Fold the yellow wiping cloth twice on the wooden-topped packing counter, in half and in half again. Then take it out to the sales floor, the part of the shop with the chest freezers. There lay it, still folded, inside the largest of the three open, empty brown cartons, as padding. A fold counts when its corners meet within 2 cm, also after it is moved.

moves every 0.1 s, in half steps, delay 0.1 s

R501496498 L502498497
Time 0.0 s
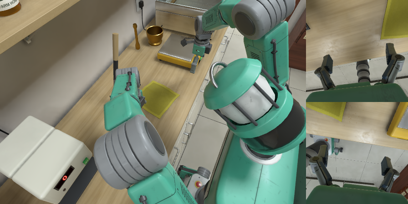C554 R546662430500600500548500588116e561560361 L472666359500600500548500588116e486578282

B495502500
B484507500
L501494494 B470513501
B459518501
B452521501
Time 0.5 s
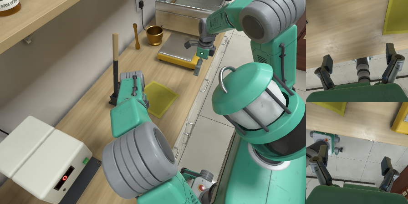C554 R552663424500600499548501588116e565560355 L477666353500600499548501588116e491578277

R499494490 B453521501
B460517501
B472511500
B487504500
hold
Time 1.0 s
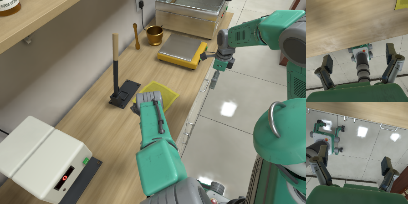C554 R565661403500600500548500588116e579560336 L491666332500600500548500588116e505578257

hold
hold
hold
hold
hold
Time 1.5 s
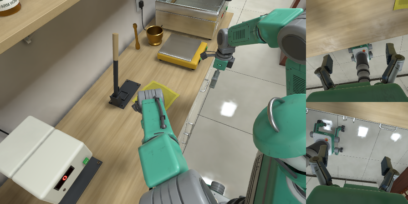C554 R566662406500600500548500588116e580560337 L491666335500600500548500588116e506578258

hold
hold
hold
R477504495500502500492 L492484486
R446512492500502500478 L483472471
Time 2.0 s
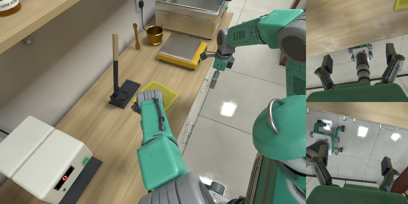C554 R565662405500600500548500588116e580560336 L491666334500600500548500588116e506578257

R416518488501504498500e470518514 L471458456
R399524485503506499463e478514529 L463450446
R392526485502506501500e477516537 L462444444
R391526487502506501466e467522538 L465444443
R390526488502506501500e463528538 L464446445
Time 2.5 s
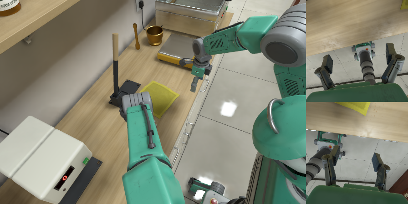C554 R540669402501600500552499586075e573564340 L482654322500600500548500588116e504572245

R390526488502506501484e458534538 L462444444
R391528487502506501500e457538539 L464448445
R391528487502506501485e452544536 L465446446
R395532487502506501500e450552535 L464448447
R401534489502506501500e450558532 L464448447
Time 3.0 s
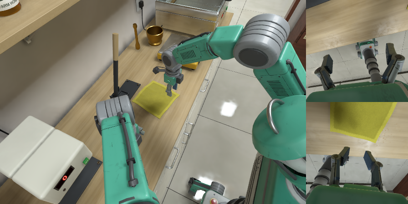C554 R511677399502600502556497583038e562573349 L472640307500600500548500588116e502567231

R410536489501506503500 L464448447
R419538490501506503500e451562522 L466446448
R424542491502506501500e454566526 L467448447
R429542494 L469454451
R440538494502504501500 L475460461
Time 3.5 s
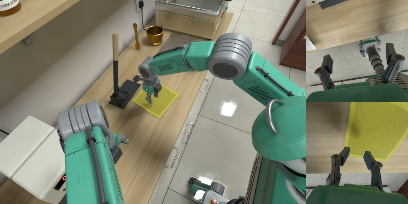C554 R487688396503600502561497579038e549588355 L463627294500600500548500588116e502565219

R458528495 L484470473
R480512497 L493482484
R496502500
L504496500
hold
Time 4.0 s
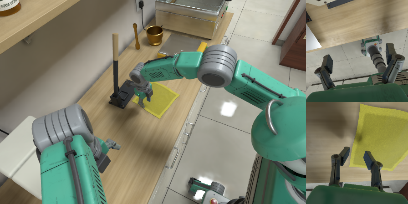C554 R479694395502600503562496578038e543598356 L459622288500600500548500588116e502565214

hold
hold
R504494500 L504496500
hold
R504494500 L504494500
L504496500
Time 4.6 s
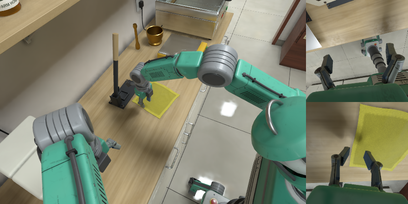C554 R479694395502600503562496578038e543597356 L459622289500600500548500588116e502565214

hold
hold
R503508499
R501528498
R499544497
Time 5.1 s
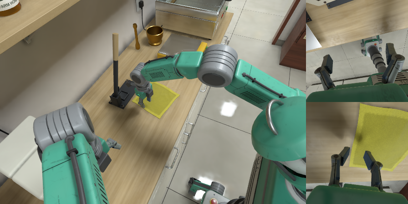C554 R479695395502600503562496578038e543598356 L460622289500600500548500588116e502565214

R498546496
R499538494
R502528497
R503520499
R503512499
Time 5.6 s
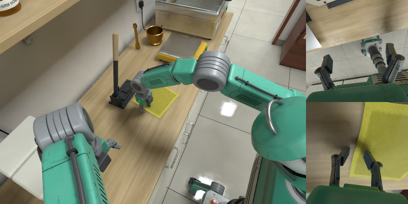C554 R479706394502600503562496578038e540604357 L459622289500600500548500588116e502565214

R503510499498500499500
R503508499 L502498501
R503506499
hold
hold
R504506500499500502490
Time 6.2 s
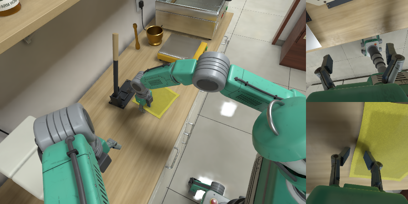C554 R479706394503600503562496578037e540605357 L460622288500600500548500588116e502565214

R505506503
R509506505498500499481
R509506508498500499500
R511506509500500500471
R511504509
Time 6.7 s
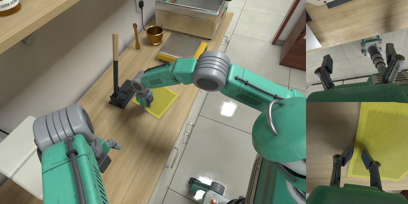C554 R479706396502600503562496578016e540605358 L460622288500600500548500588116e502565214

R510504506498500499495
R512504507498500499495
R512506507
hold
R507504504
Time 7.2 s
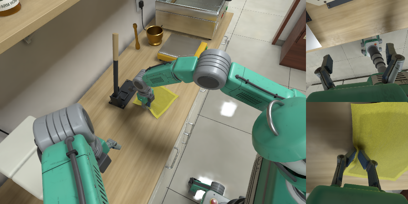C554 R481706397502600503562496578006e541604359 L460622288500600500548500588116e502565214

R508504502
R508506502
hold
hold
hold
R509482505495500504500
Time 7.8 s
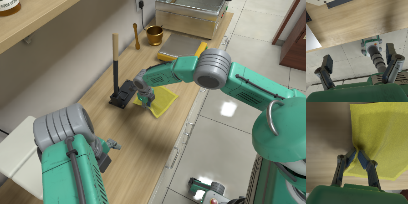C554 R481706397502600503562496578006e541604360 L460622288500600500548500588116e502565214

R514464511490500508500
R521444523486500510500
R529432532485500512490
R539436543484500514500
R549452554485500512500
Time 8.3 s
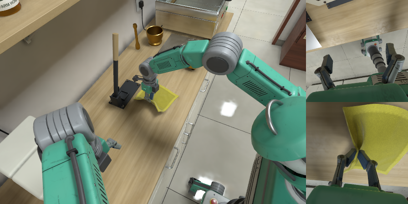C554 R486694403494600493562509578006e548595366 L460622289500600500548500588116e502565214

R554474561486500510500
R556494562486500510500
R553518559486500510500
R549536554486500510500
R536546541489500510500
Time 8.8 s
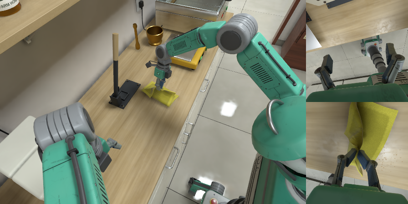C554 R499692419484597480560525576005e562590385 L460622289500600500548500588116e502565214

R522544525490500508500
R513536513493500507500
R509526505495502504500
R504512500
R501500498499500502500
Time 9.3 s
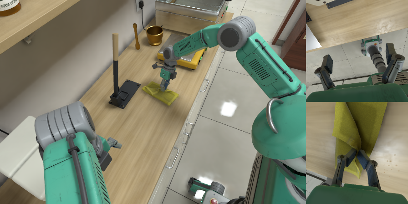C554 R504703425479594473559534573005e568598397 L460622289500600500548500588116e502565214

hold
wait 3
R500496496
R499496494
hold
hold
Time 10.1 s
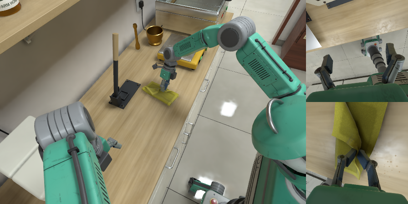C554 R503703425478594473558535574005e568598398 L460622289500600500548500588116e502565214

R502498497
hold
R502496497500500500508
R501494498
R501492498500500500510
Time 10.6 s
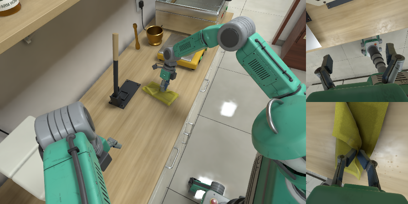C554 R503703424478594473558535574005e568599398 L460622289500600500548500588116e502565214

R501492498500500500506
R501490498500500500504
R503490499
R503490499502500501511
R502490497
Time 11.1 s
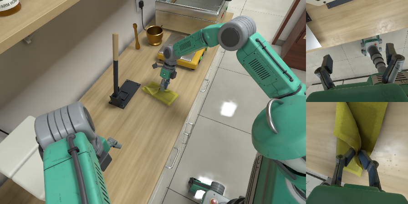C554 R504702425478594473558535574021e568598398 L460622289500600500548500588116e502565214

R501490498500500500503
R501490498
R503488499500500500503
R503484499
R504472500500498500500
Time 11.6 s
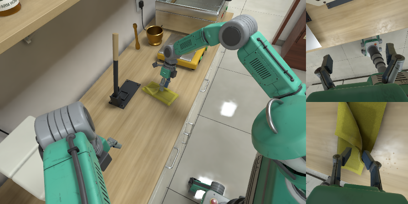C554 R504700425478594473558535574030e569597397 L460622289500600500548500588116e502565214

R504456500503492499500
R501456498507474500500
R499472494513448501500
R497488493518432502503
R497494493518428502500
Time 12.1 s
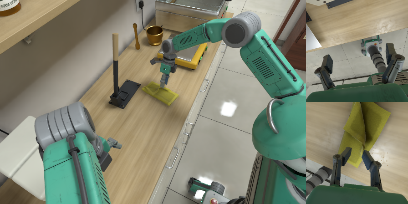C554 R504692425485595475536529589030e570593396 L460622289500600500548500588116e502565214

R496492491518428502500e478508486
R496492491518428502500
R495492490521428501500
R494494491520428503500
R494494491518428502500
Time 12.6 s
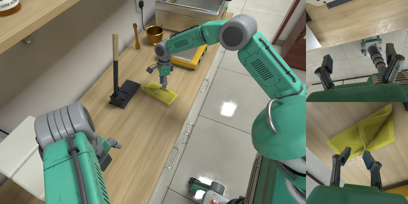C554 R502691424497599486471513595033e566593392 L460622289500600500548500588116e502565214

R495496490518428502503
R495496490518436502500
R495494492513448501500
R498494496509466501500
hold
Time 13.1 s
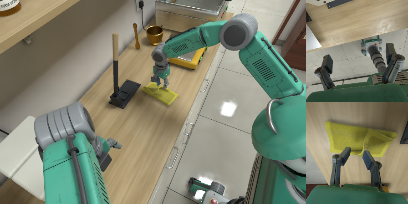C554 R501691422500600499423501564035e566591390 L460622289500600500548500588116e502565214

hold
hold
hold
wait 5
R493502481500500500494
R484508462500500500484
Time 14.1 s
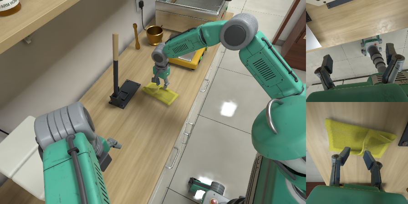C554 R501691422500600500422500562036e566591389 L460622289500600500548500588116e502565214

R472512443
R465516434500500500476
R463522435
R469528448
R482532480
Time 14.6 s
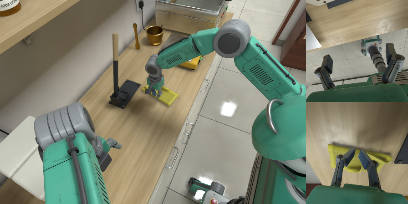C554 R492696407500600500421500562012e559592382 L460622289500600500548500588116e502565214

R493530515
R496518537
R496504549
R495494551
R496492549
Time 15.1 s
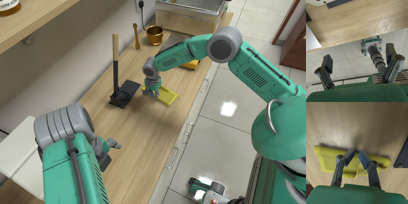C554 R489702413500600500422500562012e555600385 L460622289500600500548500588116e502565214

R500490549
R503492549
R502490550
R505492550
R505490550
